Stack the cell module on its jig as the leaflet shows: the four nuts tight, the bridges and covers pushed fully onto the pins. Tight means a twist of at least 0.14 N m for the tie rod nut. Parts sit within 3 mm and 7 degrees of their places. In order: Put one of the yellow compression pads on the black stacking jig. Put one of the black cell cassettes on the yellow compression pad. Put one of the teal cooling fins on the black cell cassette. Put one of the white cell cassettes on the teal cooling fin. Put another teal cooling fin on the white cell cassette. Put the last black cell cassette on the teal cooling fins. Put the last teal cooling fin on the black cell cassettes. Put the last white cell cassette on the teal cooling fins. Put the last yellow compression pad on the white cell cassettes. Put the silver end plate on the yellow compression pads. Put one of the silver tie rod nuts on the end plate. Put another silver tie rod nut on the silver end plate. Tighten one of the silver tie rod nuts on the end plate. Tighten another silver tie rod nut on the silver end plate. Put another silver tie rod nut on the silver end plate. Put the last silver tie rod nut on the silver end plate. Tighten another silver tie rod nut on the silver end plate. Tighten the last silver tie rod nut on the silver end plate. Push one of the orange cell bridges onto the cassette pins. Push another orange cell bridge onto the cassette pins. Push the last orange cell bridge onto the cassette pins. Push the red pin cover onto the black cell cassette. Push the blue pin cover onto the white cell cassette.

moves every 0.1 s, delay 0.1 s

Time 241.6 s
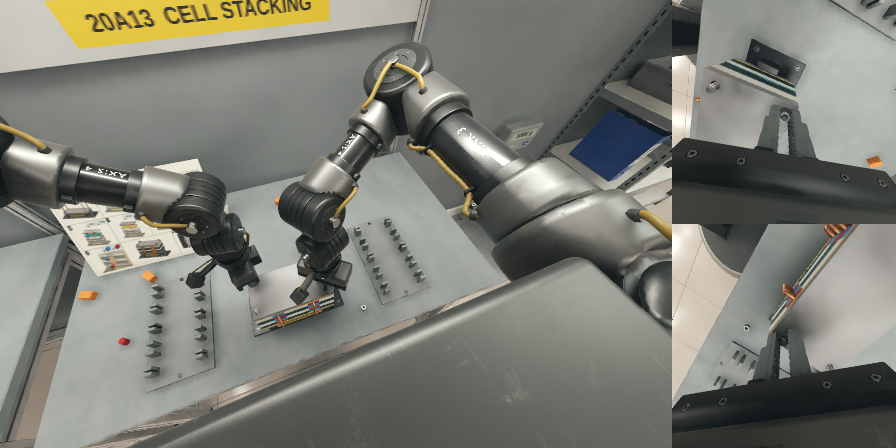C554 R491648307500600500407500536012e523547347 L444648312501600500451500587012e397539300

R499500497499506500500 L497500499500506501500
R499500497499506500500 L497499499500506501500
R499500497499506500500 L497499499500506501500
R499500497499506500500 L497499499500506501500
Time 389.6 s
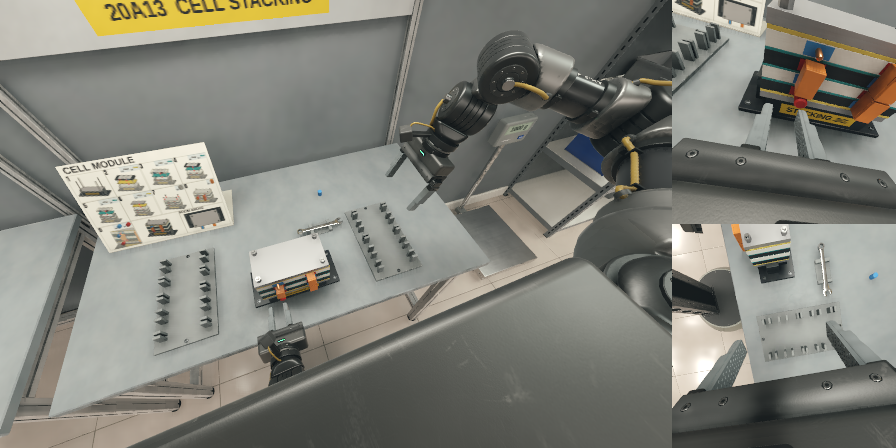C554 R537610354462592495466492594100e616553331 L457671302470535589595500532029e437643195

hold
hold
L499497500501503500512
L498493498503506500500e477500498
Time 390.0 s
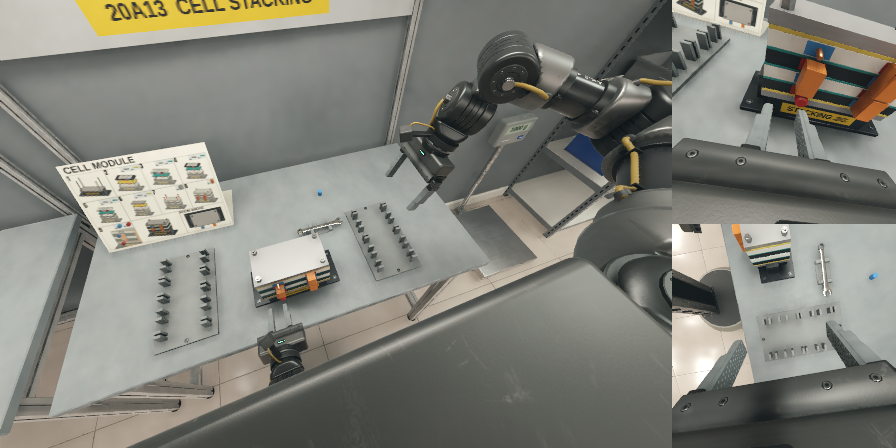C554 R537610354462592495466491594100e617553331 L457671302470535589595500532029e437643195

L492486497506513501500
L488481498509520502500
L484477497511526502500
L484475497511528502500
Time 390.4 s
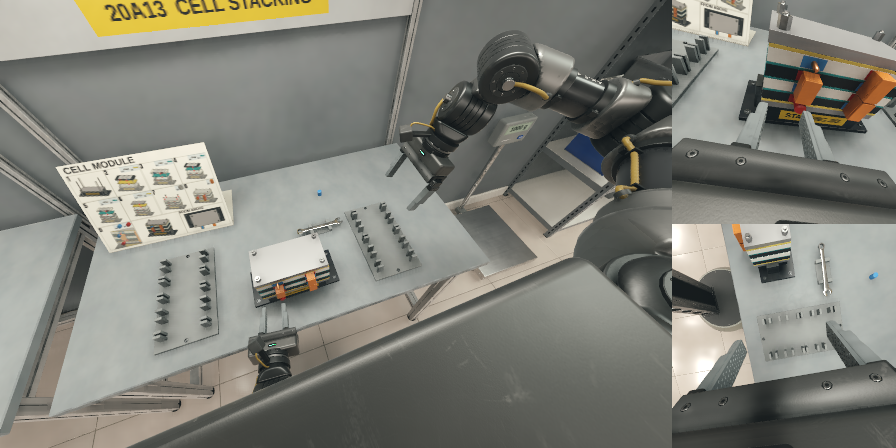C554 R537610354462592495466491594100e616553331 L454666302484528595599500516041e421642194

L484476496511529503500
L485479497510529504500
L485483498508531506500
L485487499505531508500
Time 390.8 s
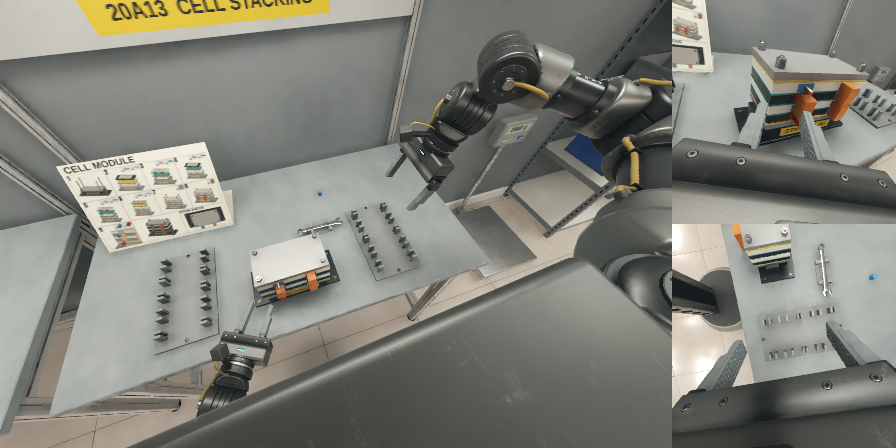C554 R537610354462592495466491594100e617553331 L449657300520514597598504479041e388631196

L485490498504531509500
L484492498503530509500
L482496499500529511500e455453528
L480499500498528514500
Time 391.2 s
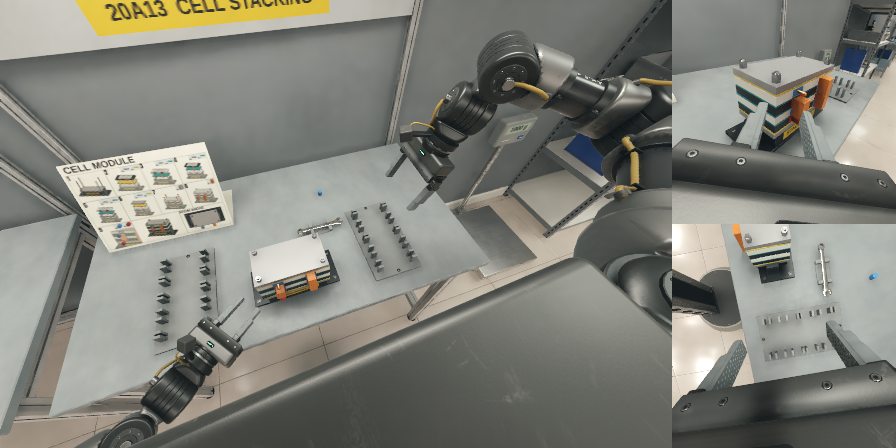C554 R537610354462592495466491594100e617553331 L443653300556513582581516443041e364614204

L476502502496527516500
L474505503494526518500
L471508504492524520500
L469509506491522521500
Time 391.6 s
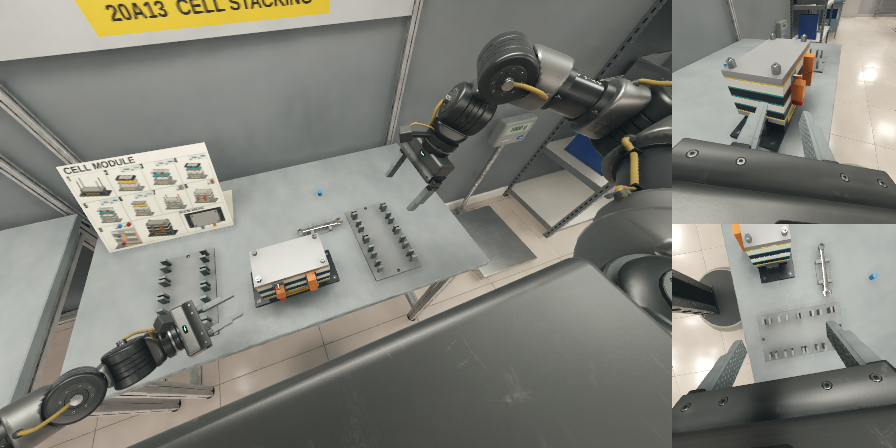C554 R537610354462592495466491594100e617553331 L434653300577530557551526418041e352598215

L465510510489519523500
L463511513488515525500
L461511516488512527500
L460511517488510528500
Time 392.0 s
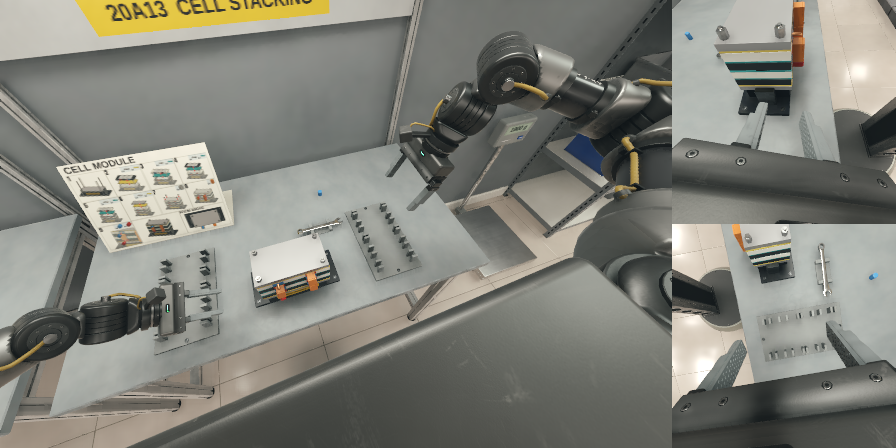C554 R537610354462592495466491594100e617553331 L421657303575558532521525405041e348587230

L458510521487507528500
L457509523487503529500
L456508525488499530500
L456507527488497530500e520480555
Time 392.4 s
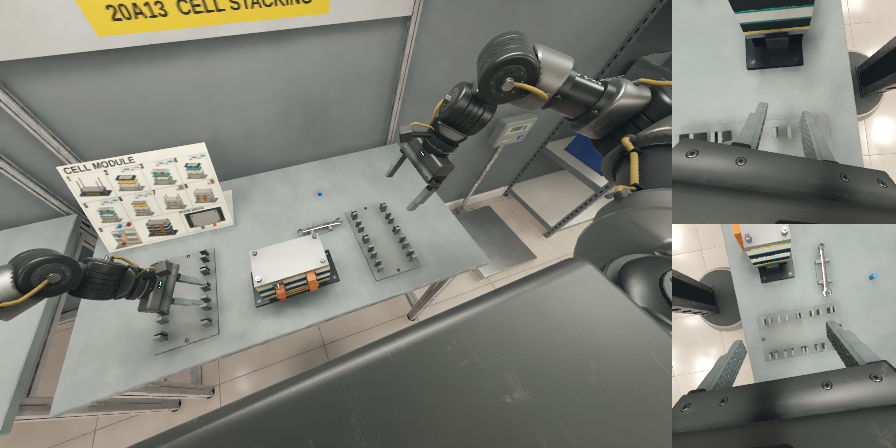C554 R537610354462592495466491594100e617553331 L405662311550585514504514401041e350579248

L458505529489495529500e525481556
L460503531490492529500
L462502532492488529500
L465502534492486528500e545488556
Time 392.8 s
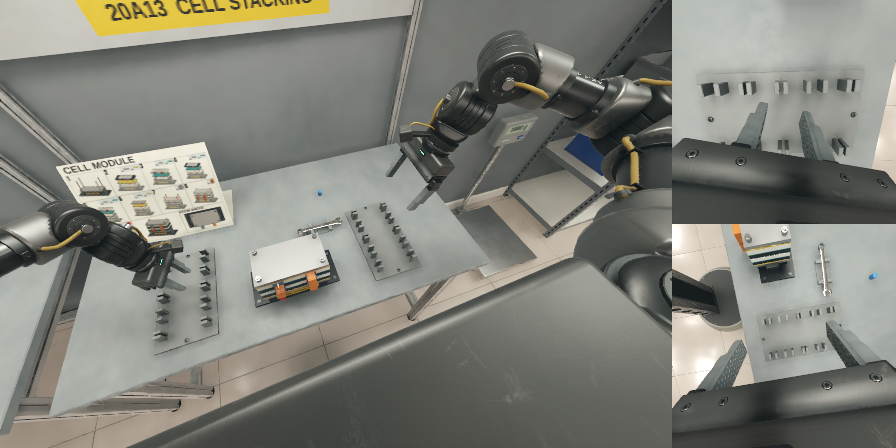C554 R537610354462592495466491594100e617553331 L389664322514599503508502400041e359572268

L467501533493485527500e552490555
L470499532494486525500e557496550
L477499525496489520500e551503538
L485498517498493514500
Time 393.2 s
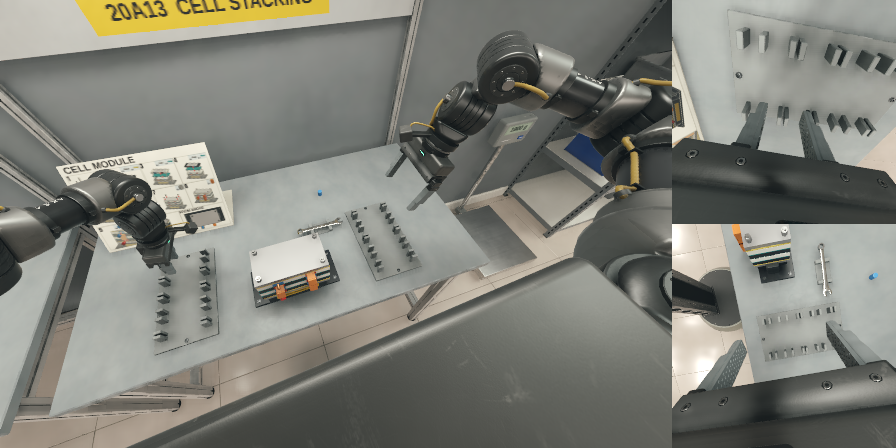C554 R537610354462592495466491594100e617553331 L375665334480598492527498404041e377569288

L493499508499497508500
hold
hold
hold
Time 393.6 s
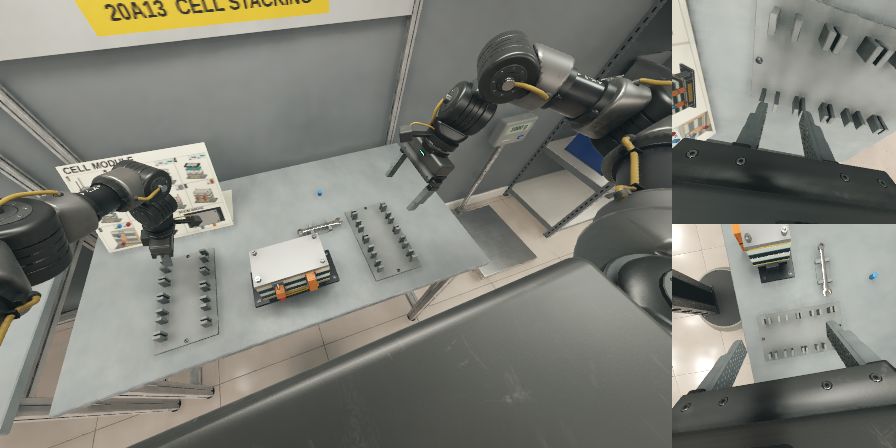C554 R537610354462592495466491594100e616553331 L371664338468594489533500406041e388570294

L500500501
hold
hold
B501500497
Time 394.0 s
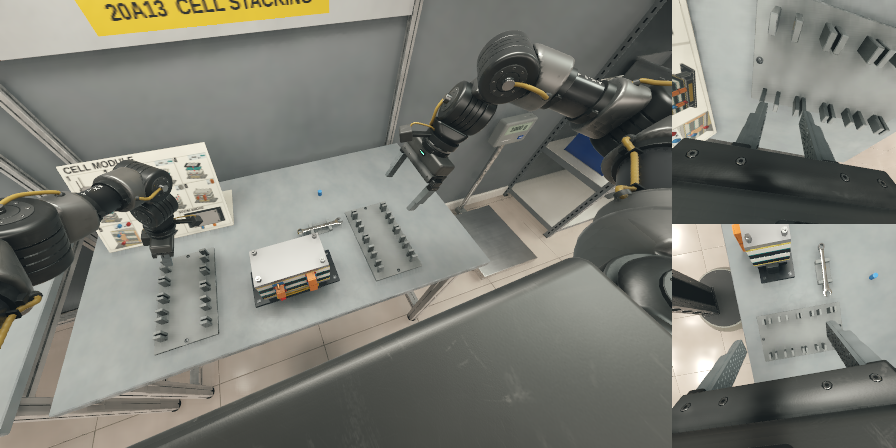C554 R537610354462592495466491594100e617553331 L371664339468594489533500406041e388570294

B503500489
B507500477
L502500502 B510500464
R503501502 B513499453
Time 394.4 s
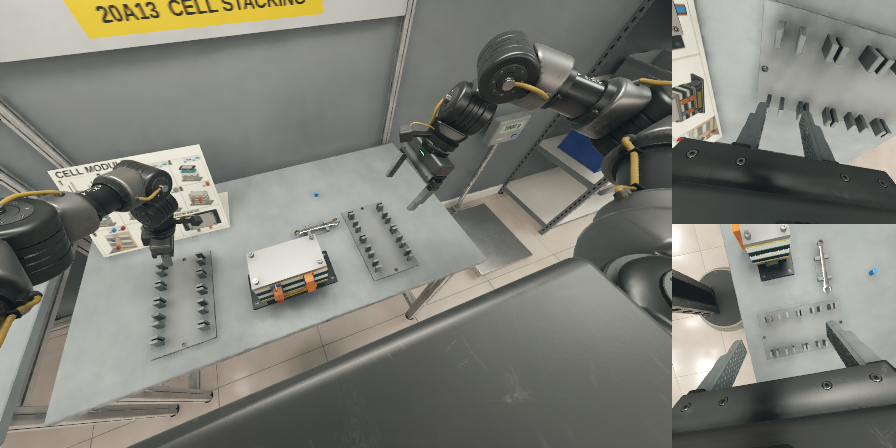C554 R537609354462593495466491594100e617553332 L372664339468594489533500406041e388570295

B516499443
L502499501 B519499436
B521499429
R500500499 B522499425
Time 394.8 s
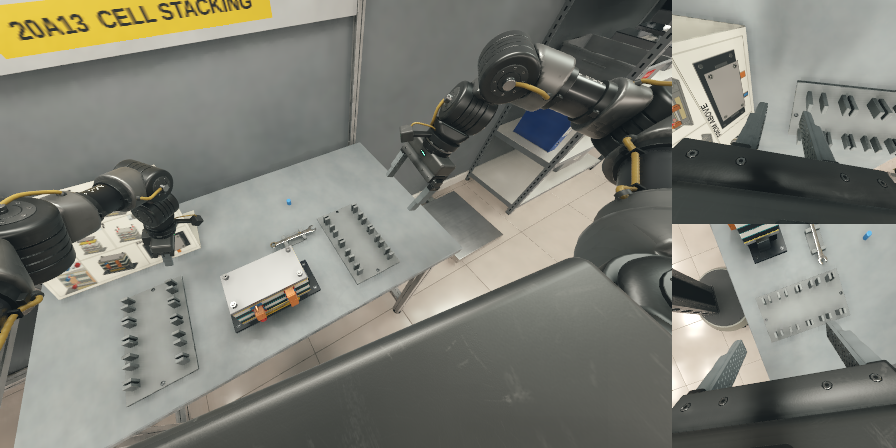C554 R537610354462592495466491594100e617553331 L372664339468594489533500406041e388570295

B523498420
B523498420
R502500500 B523498423
B522499426
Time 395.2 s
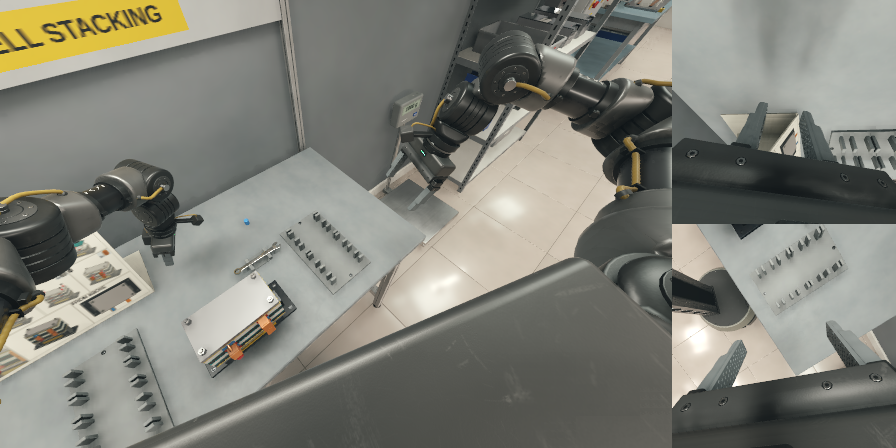C554 R537610353462592495466492594100e617553331 L372664339468594489533500406041e389570295

B520499430
B518499438
R499499499 B515499446
B512499458
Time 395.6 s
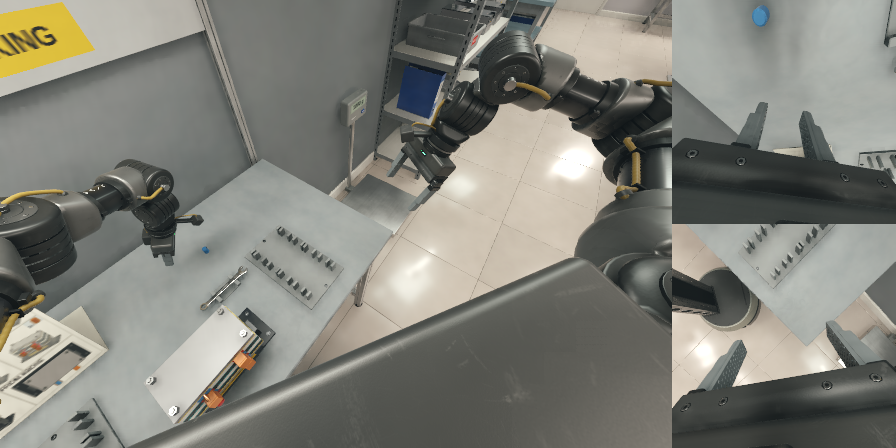C554 R537610353462592495466492594100e617553331 L372664339468594489533500406041e389570295

B509499469
R498499498 L498500498 B506500481
L498500498
R497499499 L497500497
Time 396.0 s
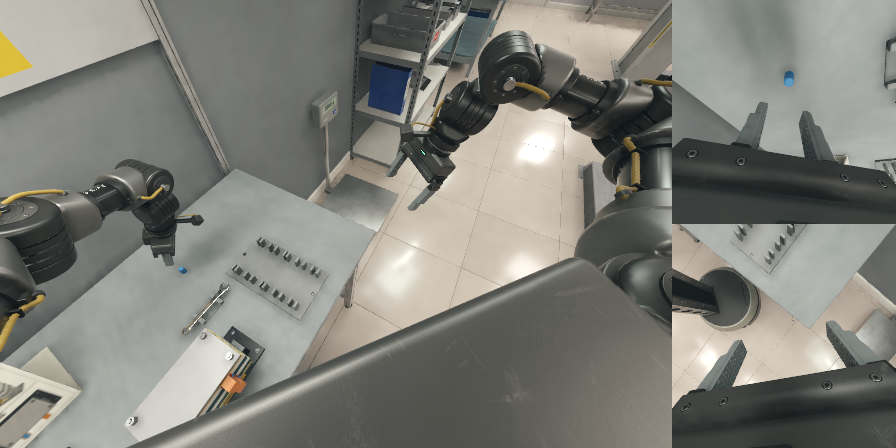C554 R537610354462592495466492594100e616553331 L372664339468594489533500406041e388570294

hold
hold
hold
L501504500
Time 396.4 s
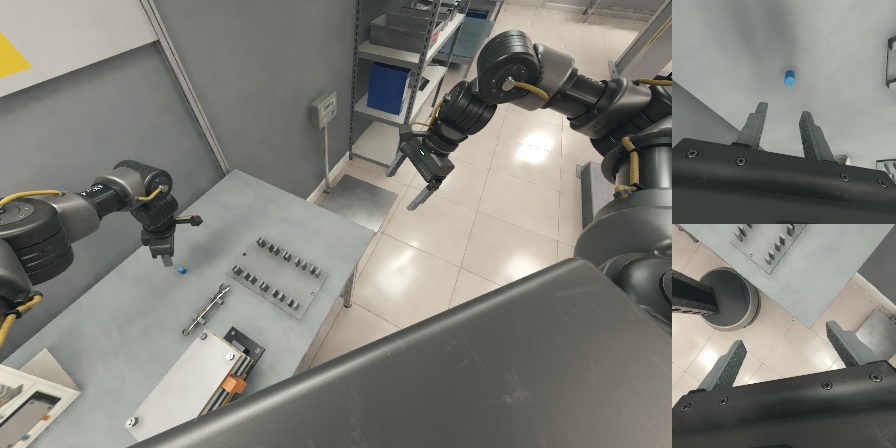C554 R537610354462592495466491594100e617553332 L372664339468594489533500406041e388570295

L500510498
L499519496
L499524496
L500523497
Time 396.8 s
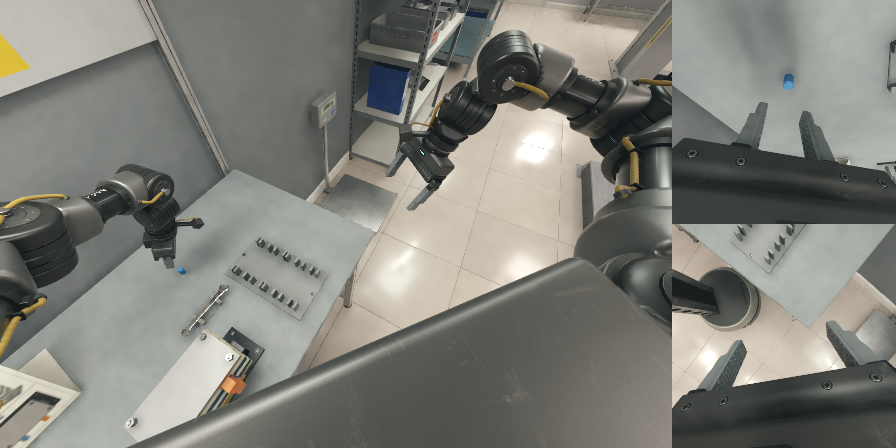C554 R537610354462592495466491594100e616553331 L371668338468594489533500406041e388573294

L500516498500499500500
L501508499
hold
hold
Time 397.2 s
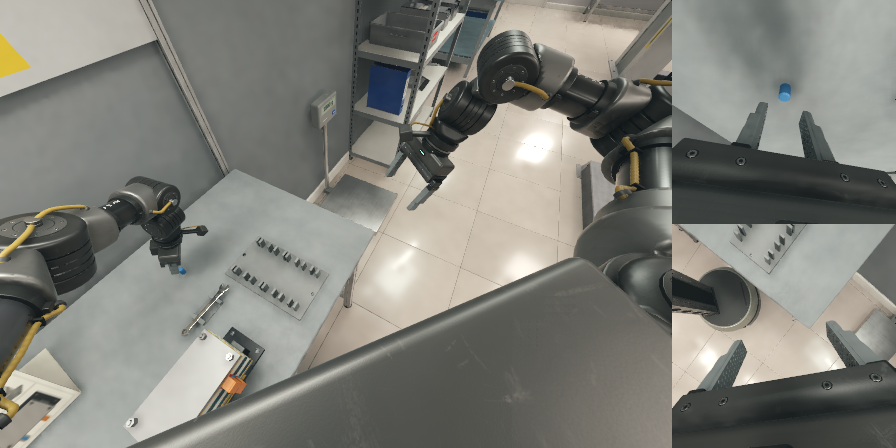C554 R537610354462592495466491594100e617553331 L371675337468594488534500406041e391578294

hold
hold
L499504500500500500489
L499508501
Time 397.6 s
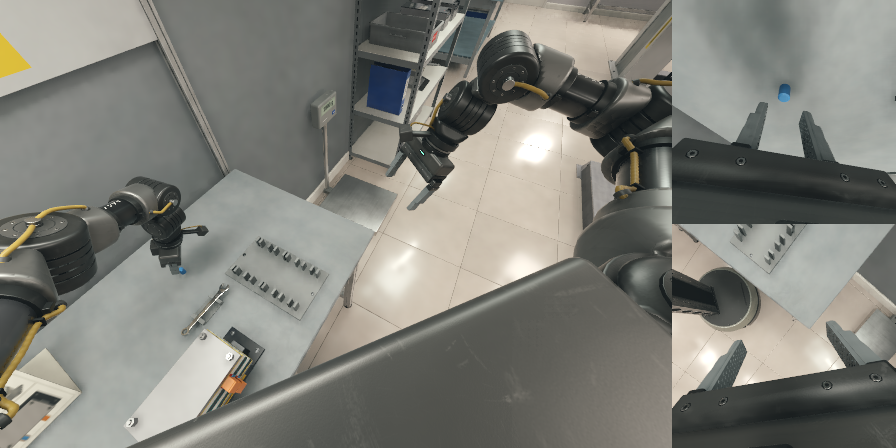C554 R537610354462592495466491594100e617553331 L372675337468594488534500406041e392578294

L500514501
L500518501
L500519501
L500518500
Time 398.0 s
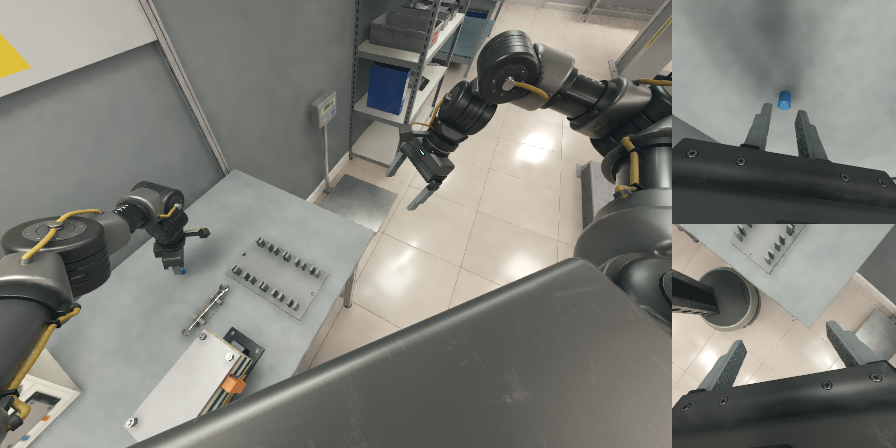C554 R537610354462592495466491594100e617553331 L371680337468594488534500406030e396582295

L500512500
L500508500
L500503501501501500500
hold
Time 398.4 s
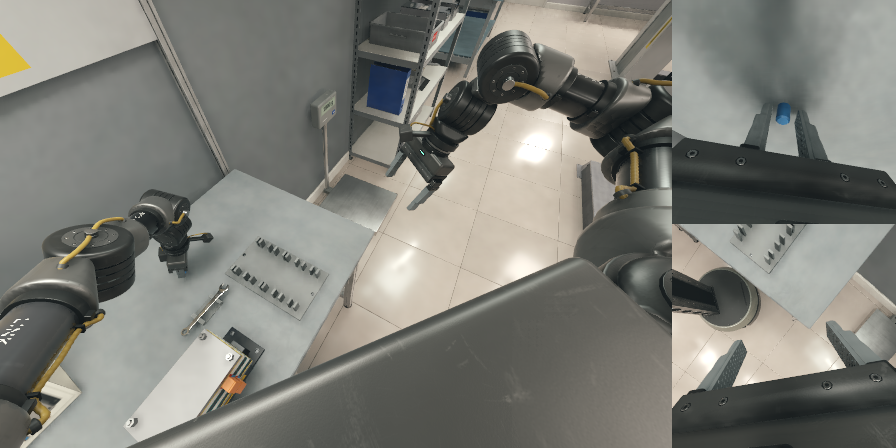C554 R537610354462592495466491594100e617553331 L371685337468594488534500406030e402587295

hold
L500500500500500500470
hold
hold
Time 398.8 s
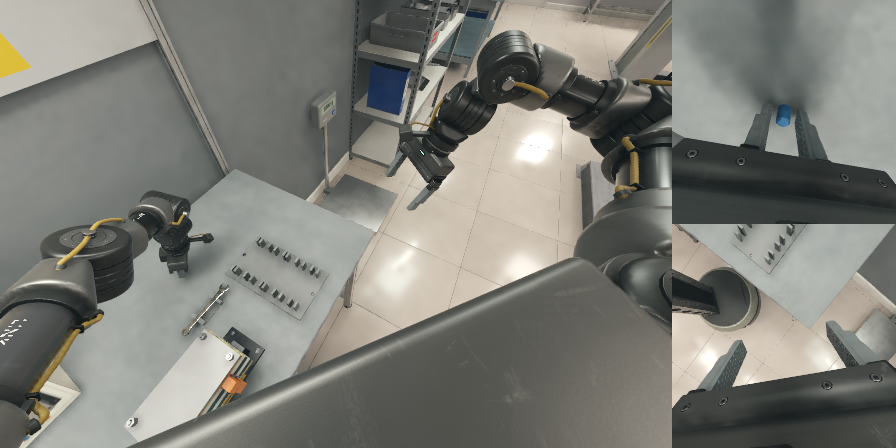C554 R537610354462592495466491594100e617553331 L371685338468594489533500406030e401587295

hold
hold
hold
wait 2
L500495500
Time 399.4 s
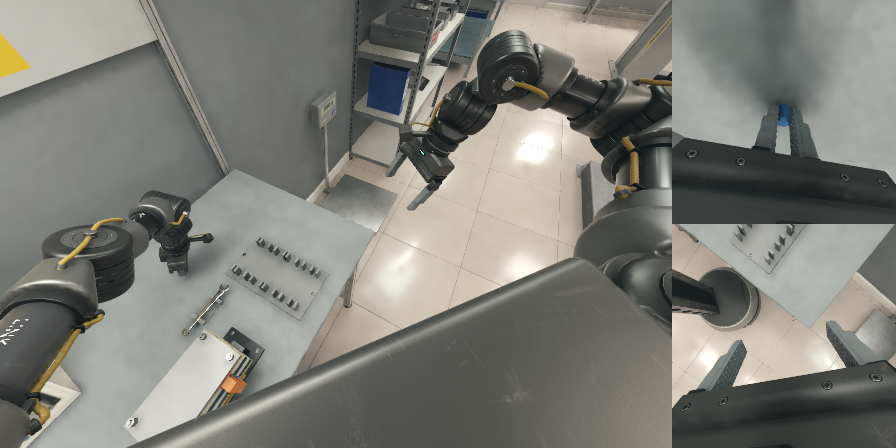C554 R537610354462592495466491594100e617553331 L371685338468594489533500406016e401587295

L501488500
L503478499500501498500
L508471497501504495500
L519471494502509488500
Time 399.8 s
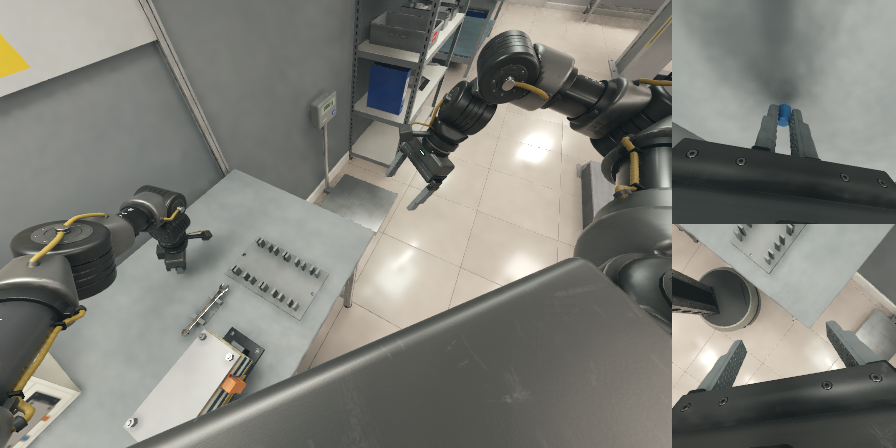C554 R537610354462592495466491594100e616553331 L372680337469594489532500405016e396583294

L530474492503514482500
L539477490503518478500
L543478489504519476500
L546479488504520475500e467488474
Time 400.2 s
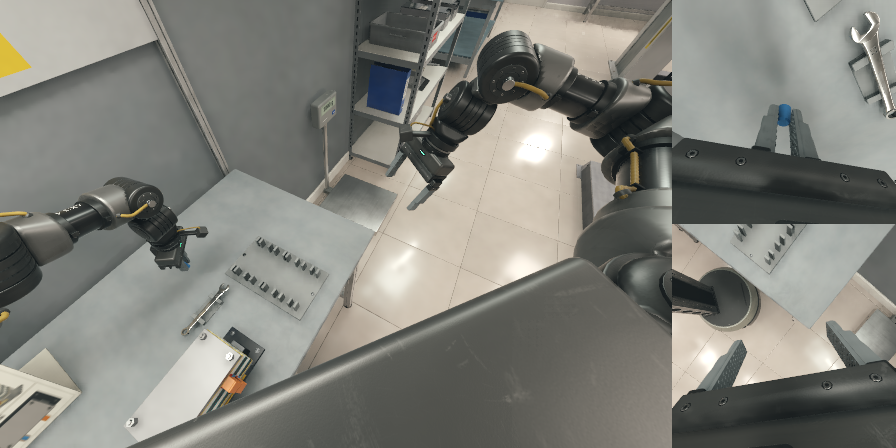C554 R537610354462592495466491594100e617553331 L384670334490599497513499401016e377573287

L547478487505520474500e471491475
L548477486506517473500
L549477485508514472500
L550476485510511470500
